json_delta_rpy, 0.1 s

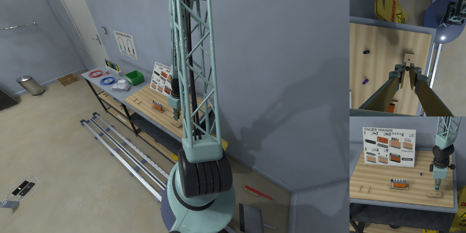R 396 -370 122, 1 -1 -100, 0 100 -1, 12. Base. Camera 27 148 860, 40 -52 -75, -80 -60 0

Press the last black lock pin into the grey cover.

{"arm": {"position": {"x": 21.6, "y": -4.4, "z": 5.1}, "grip": 0.00}}
